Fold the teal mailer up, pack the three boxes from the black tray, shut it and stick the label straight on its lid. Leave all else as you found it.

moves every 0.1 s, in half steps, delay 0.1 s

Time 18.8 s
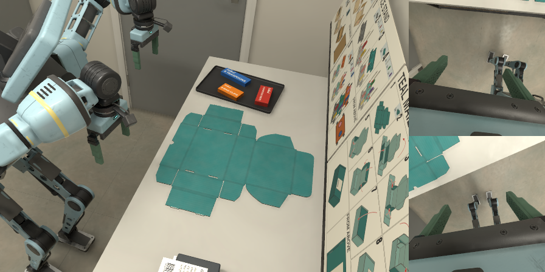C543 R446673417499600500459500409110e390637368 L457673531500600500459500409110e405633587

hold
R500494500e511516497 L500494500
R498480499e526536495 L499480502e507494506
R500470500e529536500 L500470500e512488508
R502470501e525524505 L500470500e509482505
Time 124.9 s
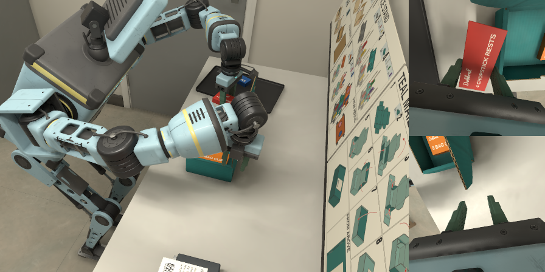C543 R528684413493599513596510473042e459652393 L530701504500600501450501414054e504647574

L476508405500474500500e506490416
L476508405498474499500
L479506410499476498500
L487504446500486500500
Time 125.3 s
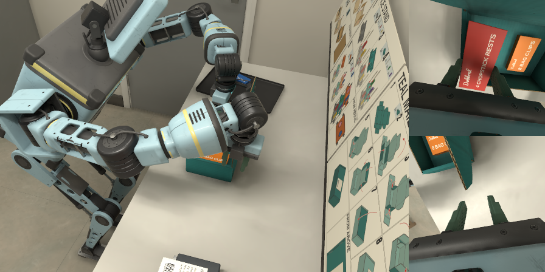C543 R528684413493599513596510473042e459652393 L525703483500600501468501405054e504646555

L495502482
hold
hold
hold
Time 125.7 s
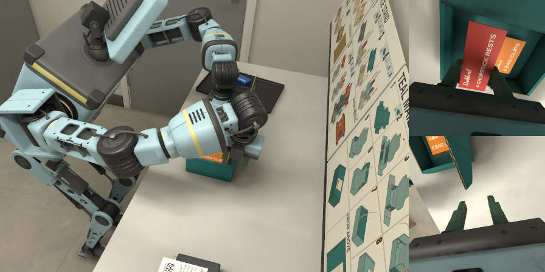C543 R528684413493599513596510473042e459652393 L523704479500600501472501404054e504646553

hold
L502536501
L502570501
L504584501500502500500e510536503
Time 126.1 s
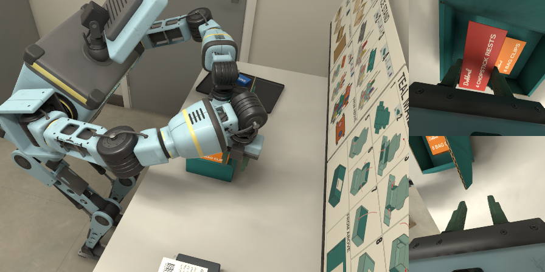C543 R528684413493599513596510473042e459652393 L523709479500600501472501404054e506650553

L504578501e508534500
L500562500e507530498
L500538500e502514499
Re499492502 L500516500e504504501
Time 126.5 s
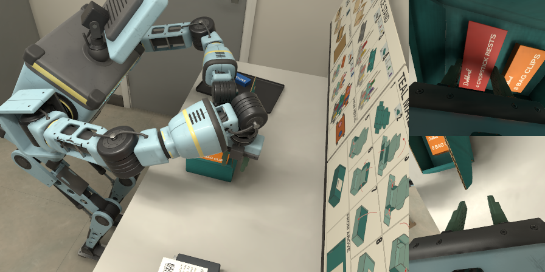C543 R528684413493599513596510473042e459652393 L524724479500600501471501404054e507655552

L500514500500500500513
hold
hold
hold
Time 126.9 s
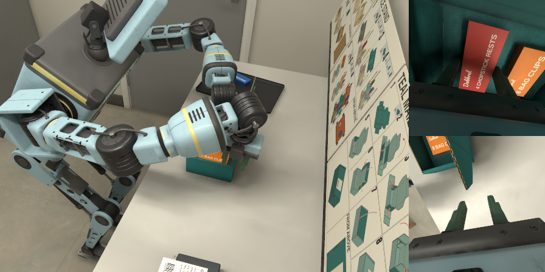C543 R528684413493599513596510473042e459651393 L524725479500600501471501404067e507656552

hold
hold
L500458500
L500412500500502500503
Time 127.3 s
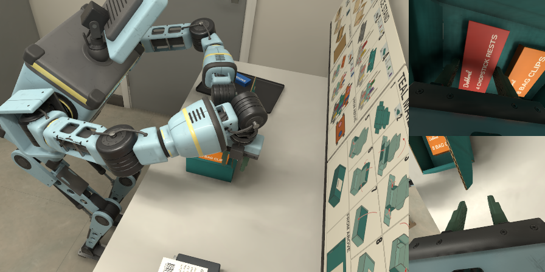C543 R528684413493599513596510472042e459651393 L524722479500600501471501404067e507655553

L503394511e487448515
L507404531500502500500e488452528
L516434559500504500500e490466555
L524466586500508500500
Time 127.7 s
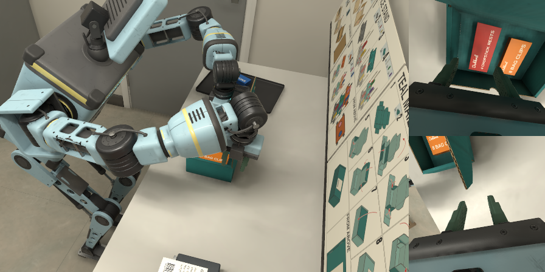C543 R528684412493599513596510473042e459651393 L526702486501600500469501405070e504645560

L527484600500510500500
L528490602502510501500
L528492602502510501500e484502581
L526496602500510500500
